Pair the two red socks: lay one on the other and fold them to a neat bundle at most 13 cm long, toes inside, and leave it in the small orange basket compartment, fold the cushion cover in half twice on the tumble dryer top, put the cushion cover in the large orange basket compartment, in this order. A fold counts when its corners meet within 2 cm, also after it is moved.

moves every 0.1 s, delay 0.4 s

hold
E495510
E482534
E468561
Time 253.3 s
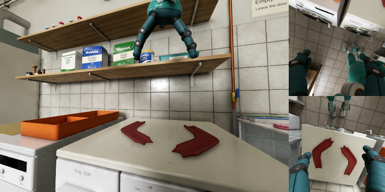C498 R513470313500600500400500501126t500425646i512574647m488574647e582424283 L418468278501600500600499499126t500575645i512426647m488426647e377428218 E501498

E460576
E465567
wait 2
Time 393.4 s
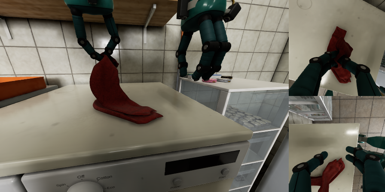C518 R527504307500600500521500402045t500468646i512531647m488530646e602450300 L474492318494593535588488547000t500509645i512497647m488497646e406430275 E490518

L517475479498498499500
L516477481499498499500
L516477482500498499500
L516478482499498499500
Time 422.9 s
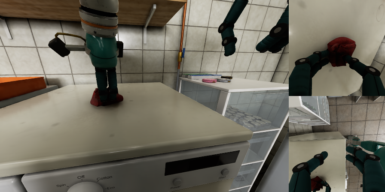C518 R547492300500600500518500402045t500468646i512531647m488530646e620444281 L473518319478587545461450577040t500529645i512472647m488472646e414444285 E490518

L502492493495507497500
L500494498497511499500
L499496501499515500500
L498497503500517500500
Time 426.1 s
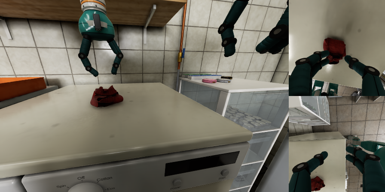C518 R547492300500600500518500402045t500468646i512531647m488530646e620444281 L469505330501600500592499539038t500528645i512473647m488473646e410443283 E490518

L500513499
L500519499
L501523497
L502520493
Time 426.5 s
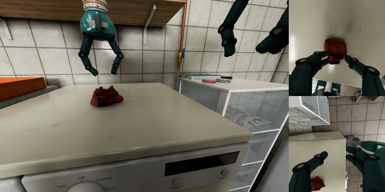C518 R547492300500600500518500402045t500468646i512531647m488530646e620444281 L469506330500600500593500538038t500528645i512473647m488473646e410443283 E490518

L503513490
L504507488e497498498
L505505485
L506503485
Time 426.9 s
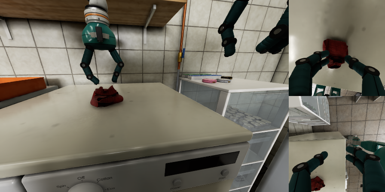C518 R547492300500600500518500402045t500468646i512531647m488530646e620444281 L469515329500600500593500538038t500528645i512473647m488473646e409447284 E490518

L506501485
L505500485
L505499486
L504494489
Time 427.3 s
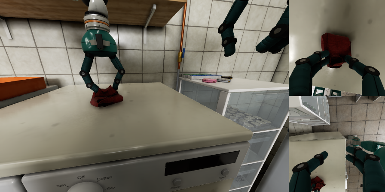C518 R547492300500600500518500402045t500468646i512531647m488530646e620444281 L471517323500600500593500538038t500528645i512473647m488473646e408446283 E490518

L503489492
L502489495
L501491497
hold
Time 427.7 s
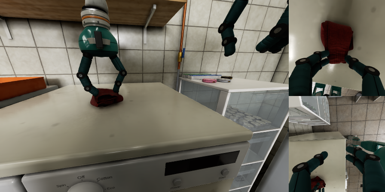C518 R547492300500600500518500402045t500468646i512531647m488530646e620444281 L473517317500600500593500538038t500528645i512473647m488473646e407445282 E490518

L500498500
hold
hold
L500500501t500504500i500496500m500496500
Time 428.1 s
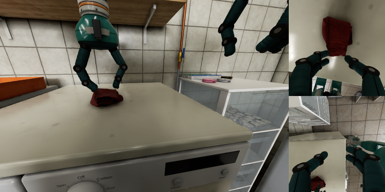C518 R547492300500600500518500402045t500468646i512531647m488530646e620444281 L474513315500600500593500538038t500528645i512473647m488473646e407443282 E490518

L499499503t500513500i500487500m500487500
L498499506t500521500i500479500m500479500
L498498508t500526500i500474500m500474500
L497498509t500527500i500473500m500474500
L497497510i500479500m500479500
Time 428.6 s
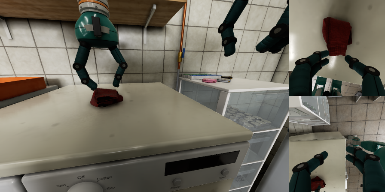C518 R547492300500600500518500402045t500468646i512531647m488530646e620444281 L474512316500600500593500538046t500532646i512469647m488469647e407443282 E490518

L497497510t500512500i500486499m500486499
L497497510t500508499
L496498510
L496498510
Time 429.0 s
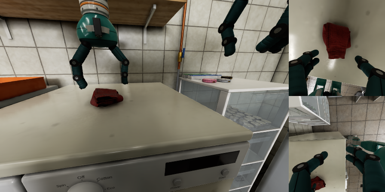C518 R547492300500600500518500402045t500468646i512531647m488530646e620444281 L473511320500600500593500538106t500562646i512439648m488439647e408444282 E490518

L497497510t500501500m500499500
L497497509t500499500
L497497509
L497498509t500499500
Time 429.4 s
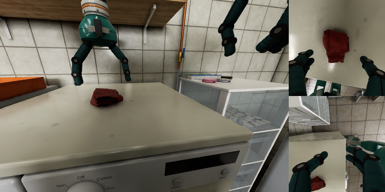C518 R547492300500600500518500402045t500468646i512531647m488530646e620444281 L471510324500600500593500538120t500570645i512433647m488433646e408444282 E490518

L498499507
L499499504
hold
hold
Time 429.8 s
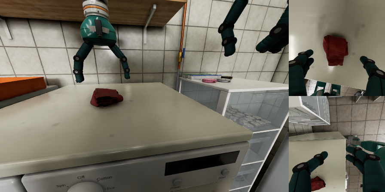C518 R547492300500600500518500402045t500468646i512531647m488530646e620444281 L470509328500600500593500538120t500569645i512433647m488432646e409444283 E490518

hold
L499505500500499500500e499498499
L499511500500498500500
L500517499500496500500
L499523499500496500500
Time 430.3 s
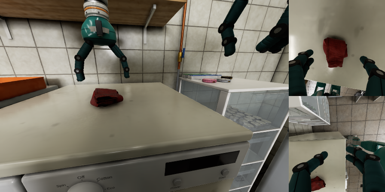C518 R547492300500600500518500402045t500468646i512531647m488530646e620444281 L469509329500600500593500538119t500569645i512433647m488432646e410444283 E490518

L499524499500497500500
L499523499500497500500
L500520500
L500517500
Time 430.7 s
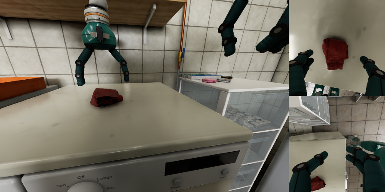C518 R547492300500600500518500402045t500468646i512531647m488530646e620444281 L469514329500600500591500541120t500569645i512433647m488432646e409447284 E490518

L500512500
L500508500
hold
hold
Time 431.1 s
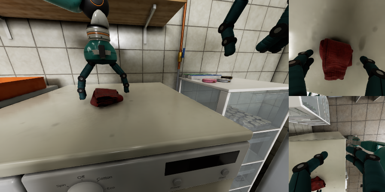C518 R547492300500600500518500402045t500468646i512531647m488530646e620444281 L469524329500600500590500544120t500569645i512433647m488432646e409451285 E490518

L500500500
hold
Lt500496500i500504500m500505500
Lt500488500i500512500m500513500
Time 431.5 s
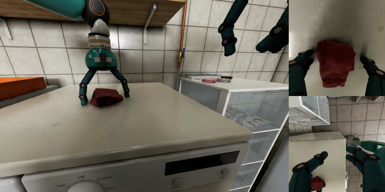C518 R547492300500600500518500402045t500468646i512531647m488530646e620444281 L469527329500600500590500544119t500569645i512433647m488432646e409452285 E490518

Li500512500
Lt500491500i500512500m500512500
Lt500495500i500512500m500513500
Lt500496500i500512500m500513500
Lt500495500i500512500m500512500
Lt500493500i500512500m500512500
Lt500491500i500512500m500512500
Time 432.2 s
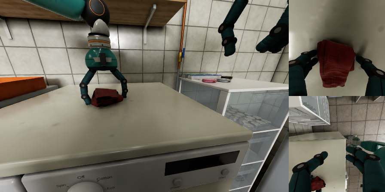C518 R547492300500600500518500402045t500468646i512531647m488530646e620444281 L469527329500600500590500544094t500557645i512445646m488446646e409452285 E490518

Lt500491500i500512500m500512500
Lt500491500i500512500m500512500
Lt500491500i500512500m500512500
Lt500489500i500512500m500505500
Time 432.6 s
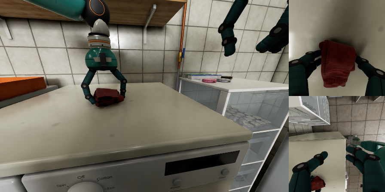C518 R547492300500600500518500402045t500468646i512531647m488530646e620444281 L469527329500600500590500544074t500550646i512458646m488461646e409452285 E490518

Lt500488500i500506500m500505500
Lt500488500i500505500m500503500
Lt500488500i500504500
L500500500t500490497i500510498m500509498
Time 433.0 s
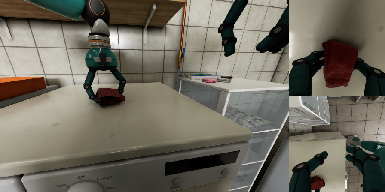C518 R547492300500600500518500402045t500468646i512531647m488530646e620444281 L469527329500600500590500544050t500540646i512470646m488474647e409452285 E490518

Lt500481493i500519495m500518495
Lt500478491i500522493m500522493
Lt500486495i500514496m500514496
L500499500t500495499i500506499m500506499
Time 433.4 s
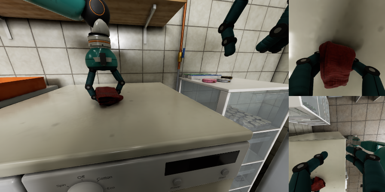C518 R547492300500600500518500402045t500468646i512531647m488530646e620444281 L469527329500600500590500544032t500526646i512476647m488477647e409452285 E490518

L500497500t500499500i500503500m500503500
L500494499t500500502i500502501m500501501
L499490499t500501502i500501501m500500501
L499486498t500501501i500500501
